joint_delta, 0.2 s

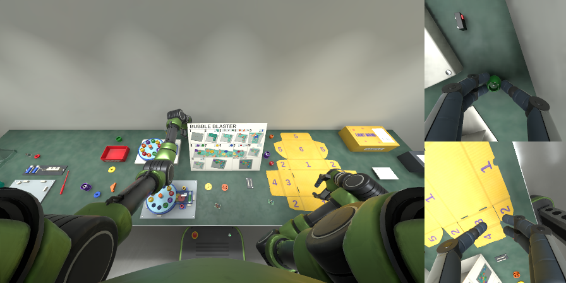R joints 57 -5 138 23 -98 153, 301 -481 912, 0 0 -100, -94 34 0, 26, tips 0 -23 146, 12 21 147, -12 21 147. L joints -2 36 56 19 -59 147, 731 170 778, -3 2 -100, 87 -50 -4, 18, tips 0 17 146, 12 -18 147, -12 -18 147. Torso joints 569. Base. Head 0 54. Camera 106 -1 1565, 58 0 -81, 0 -100 0

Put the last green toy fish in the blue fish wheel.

R500500500500500500499t500500500i500500500m500500500 L500500500500500500485t500495498i500503499m500506498 B500500500
